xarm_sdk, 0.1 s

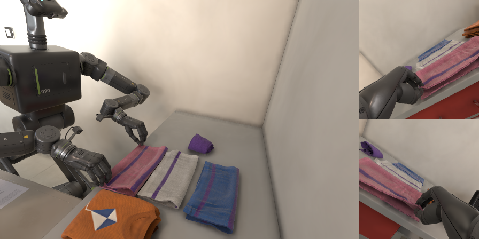R 519 -138 829, 41 19 -89, 88 17 44, 0, tips 17 43 123, 22 58 126, 4 57 125, -13 51 122, -28 53 109. L 468 120 828, 45 -2 -89, -88 -17 -44, 0, tips 16 -46 122, 22 -60 126, 4 -51 123, -13 -51 122, -28 -53 109. Base. Camera 954 -517 1304, -38 83 -40, 89 45 9
right.set_servo_cartesian([518.8, -137.6, 829.1, 153.6, -5.3, 103.6])
right.set_gripper_position(0)
right.move_thumb(16.8, 43.0, 122.8)
right.move_index(21.6, 57.8, 125.8)
right.move_middle(4.5, 57.1, 125.0)
right.move_ring(-12.7, 50.9, 121.9)
right.move_little(-27.6, 53.0, 108.8)
left.set_servo_cartesian([468.0, 120.4, 827.9, -153.6, -5.5, -81.8])
left.set_gripper_position(0)
left.move_thumb(15.9, -46.4, 122.0)
left.move_index(22.2, -60.4, 126.3)
left.move_middle(3.9, -51.5, 123.0)
left.move_ring(-12.7, -50.7, 121.9)
left.move_little(-27.6, -52.6, 109.1)
base.move(0.0, 0.0, 0.0)

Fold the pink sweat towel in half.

right.set_servo_cartesian([518.7, -137.4, 829.1, 153.6, -5.3, 103.6])
right.move_thumb(16.8, 50.0, 119.8)
right.move_index(20.6, 48.8, 122.8)
right.move_middle(4.5, 53.1, 124.0)
right.move_ring(-12.7, 53.9, 121.9)
right.move_little(-27.6, 56.0, 108.8)
left.set_servo_cartesian([467.9, 119.9, 828.1, -153.6, -5.5, -81.7])
left.move_thumb(15.9, -51.4, 120.0)
left.move_index(20.2, -49.4, 123.4)
left.move_middle(3.9, -53.4, 124.0)
left.move_ring(-12.7, -53.7, 121.9)
left.move_little(-27.6, -55.6, 109.1)
base.move(0.1, 0.0, 0.0)
